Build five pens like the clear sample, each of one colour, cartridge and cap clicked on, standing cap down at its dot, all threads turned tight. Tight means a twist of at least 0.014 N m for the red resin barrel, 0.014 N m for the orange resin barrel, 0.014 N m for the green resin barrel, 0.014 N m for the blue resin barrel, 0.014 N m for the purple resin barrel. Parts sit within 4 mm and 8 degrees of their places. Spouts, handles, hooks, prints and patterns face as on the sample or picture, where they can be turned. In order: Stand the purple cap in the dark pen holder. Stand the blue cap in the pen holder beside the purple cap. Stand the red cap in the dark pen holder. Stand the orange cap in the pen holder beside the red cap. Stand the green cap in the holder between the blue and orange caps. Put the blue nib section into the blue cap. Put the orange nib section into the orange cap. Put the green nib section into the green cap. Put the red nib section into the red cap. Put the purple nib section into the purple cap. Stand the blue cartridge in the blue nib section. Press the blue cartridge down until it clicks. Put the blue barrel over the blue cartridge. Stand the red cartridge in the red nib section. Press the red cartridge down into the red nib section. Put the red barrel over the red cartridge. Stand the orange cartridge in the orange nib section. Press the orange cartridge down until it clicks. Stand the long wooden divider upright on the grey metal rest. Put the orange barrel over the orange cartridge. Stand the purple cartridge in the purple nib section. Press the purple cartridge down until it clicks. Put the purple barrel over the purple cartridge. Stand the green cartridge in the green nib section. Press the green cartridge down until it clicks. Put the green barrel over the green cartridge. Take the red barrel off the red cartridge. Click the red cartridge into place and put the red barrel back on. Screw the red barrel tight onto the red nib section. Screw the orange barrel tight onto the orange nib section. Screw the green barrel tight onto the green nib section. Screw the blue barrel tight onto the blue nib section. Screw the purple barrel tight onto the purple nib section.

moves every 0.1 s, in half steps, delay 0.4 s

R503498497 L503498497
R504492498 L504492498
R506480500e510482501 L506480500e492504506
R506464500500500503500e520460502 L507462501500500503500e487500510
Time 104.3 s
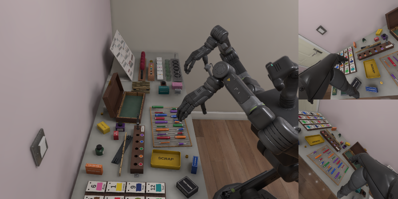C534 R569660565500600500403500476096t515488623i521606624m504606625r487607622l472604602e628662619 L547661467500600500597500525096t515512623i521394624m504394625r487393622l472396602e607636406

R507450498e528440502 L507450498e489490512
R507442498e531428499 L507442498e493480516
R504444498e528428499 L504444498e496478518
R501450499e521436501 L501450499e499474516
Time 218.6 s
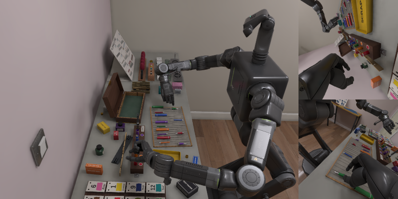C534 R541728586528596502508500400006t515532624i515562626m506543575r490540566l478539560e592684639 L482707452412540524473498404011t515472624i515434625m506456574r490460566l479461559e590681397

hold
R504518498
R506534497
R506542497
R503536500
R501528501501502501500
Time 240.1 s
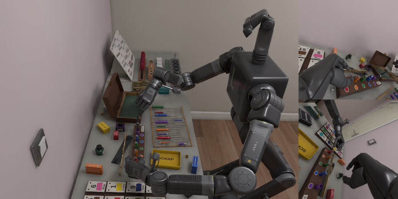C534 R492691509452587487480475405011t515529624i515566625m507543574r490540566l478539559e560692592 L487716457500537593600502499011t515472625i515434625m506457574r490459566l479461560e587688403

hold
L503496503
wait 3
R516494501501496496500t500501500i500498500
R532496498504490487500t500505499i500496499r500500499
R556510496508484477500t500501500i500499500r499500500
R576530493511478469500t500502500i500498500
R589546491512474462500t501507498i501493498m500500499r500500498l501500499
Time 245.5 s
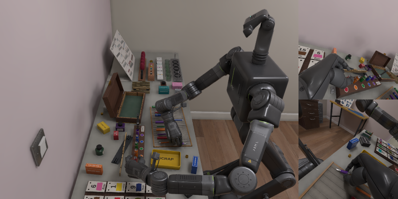C534 R544737504527596506522500402001t515535624i516559625m506544569r490540561l479540555e569704584 L487716457500537593600502499011t515472625i515434625m506457574r490459566l479461560e587688403

R476430510496504527500m500500497l500501498
R461422515495506543500r500501499
R444424518494506558500
R437436520493508565500t502513496i501489496m500501498r499501499l500501499
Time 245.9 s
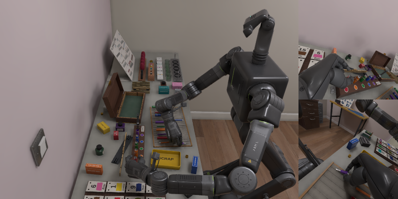C534 R544735504525597506522500402001t515535624i516558625m506544566r490540558l479541553e568703585 L487716457500537593600502499011t515472625i515434625m506457574r490459566l479461560e587688403

R430448521493510571500t502508497i500493498r499501499
R428460523493510571500t502510497m500501499
R427468521493510571500t502510497r500501500
R425476520493508571500t502511497i502490497r500501500
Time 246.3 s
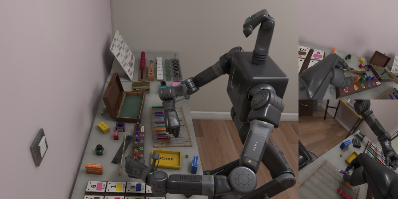C534 R534721506495600502517503402001t515535624i517558625m507544564r490541557l478541551e565698592 L487716457500537593600502499011t515472625i515434625m506457574r490459566l479461560e587688403

R421484519493508571500t502512496i502488496e533524523
R417490520493508571500t501513496i502487496
R416498519493510568500t501515495i502485495
R416504519493508562500t502517494i503484494
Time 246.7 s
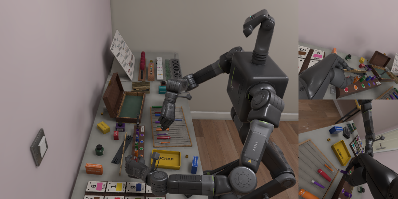C534 R517713510450586499509504400002t515535624i516559626m507545563r490542556l478542551e567698600 L487716457500537593600502499011t515472625i515434625m506457574r490459566l479461560e587688403

R428512514495506545500t502518494i503483494
R445514511498504528500
R470510505497502514500
hold
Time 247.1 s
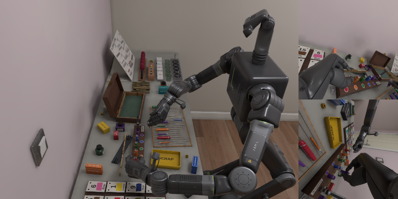C534 R499710513416555500501502400002t515535624i516558626m507545563r490543556l478542551e575704602 L487716457500537593600502499011t515472625i515434625m506457574r490459566l479461560e587688403

hold
hold
R501498501
R501500501
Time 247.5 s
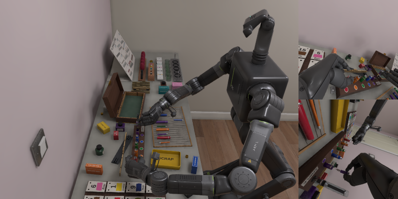C534 R489712515408539501499500400001t515536624i516558626m507545563r490543556l478542551e576706601 L487716457500537593600502499011t515472625i515434625m506457574r490459566l479461560e587688403

R501506501
R503512503498500496500
R504518504
R502518504
R503526503
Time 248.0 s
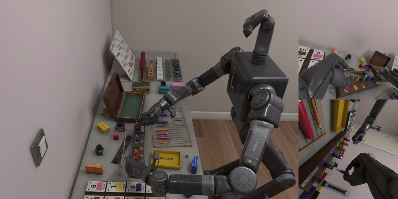C534 R489712515408539501499500400001t515536624i516558626m507545563r490543556l478542551e577706601 L487716457500537593600502499011t515472625i515434625m506457574r490459566l479461560e587688403

R501530501
R504534501
R501530501
R501522501
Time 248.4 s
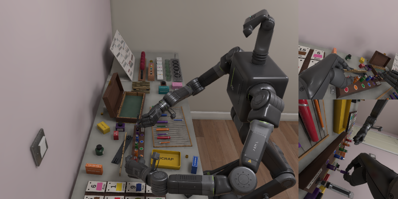C534 R489716515409541501499499400001t515536624i516558626m507545563r490543556l478542551e578707601 L487716457500537593600502499011t515472625i515434625m506457574r490459566l479461560e587688403

R501514501
hold
hold
hold
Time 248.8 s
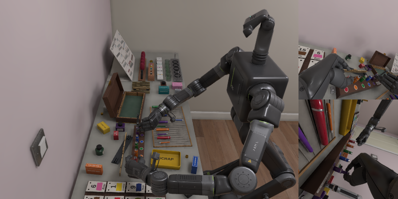C534 R489722515409541501499499400001t515536624i516558626m507545563r490543556l478542551e580709600 L487716457500537593600502499011t515472625i515434625m506457574r490459566l479461560e587688403

Rt502509497i501491497
Rt500499500i500499500
Ri500501500
Rt500499500i500502500
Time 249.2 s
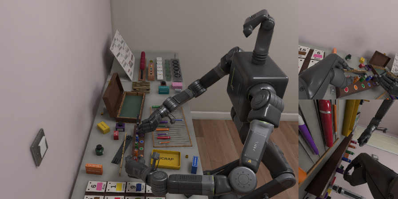C534 R489724515409541500499499400001t515536624i516558626m507545563r490543556l478542551e580709600 L487716457500537593600502499011t515472625i515434625m506457574r490459566l479461560e587688403

Rt500499500i500502500
Rt500498500i500503500
Rt500494500i499506500m500499504r500499502l501498502
Rt500495500i499504500r500498506l500499502
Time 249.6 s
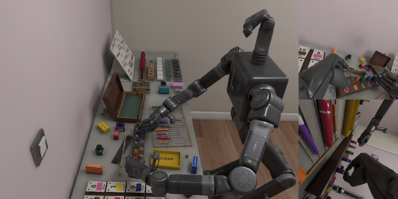C534 R489724515409541500499499400005t515533625i516560626m507545563r490543556l478542551e580709600 L487716457500537593600502499011t515472625i515434625m506457574r490459566l479461560e587688403

Rt500497500m500499508r500499505l500499504
Rm500500505r500499503l500499503
Ri500500499r500500502l501498504
Rm500500502r500500502l501498503
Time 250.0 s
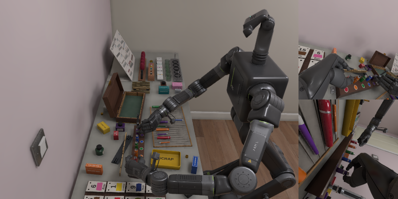C534 R489724515409541500499499400011t515529625i515565626m507544565r490542558l478541552e580709600 L487716457500537593600502499011t515472625i515434625m506457574r490459566l479461560e587688403

R503496503m500500502r500500503l501499504
R504492501l500500502
R507488501m499500502r500500502l500500502
R510480501m499500502
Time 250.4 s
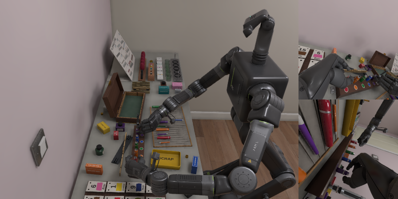C534 R489724515409541500499499400012t515528625i515565625m507544571r490541563l479539557e580709600 L487716457500537593600502499011t515472625i515434625m506457574r490459566l479461560e587688403

R514472503r500499501
R520460502
R520462502m500500501
hold
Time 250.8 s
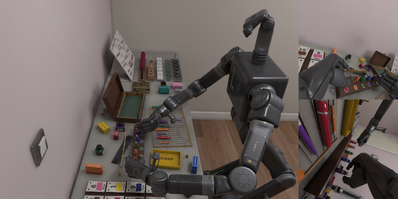C534 R490722515409541500499499400012t515528625i515566625m506544573r490541565l478539559e580709600 L487716457500537593600502499011t515472625i515434625m506457574r490459566l479461560e587688403

R504492501
hold
hold
R520490502
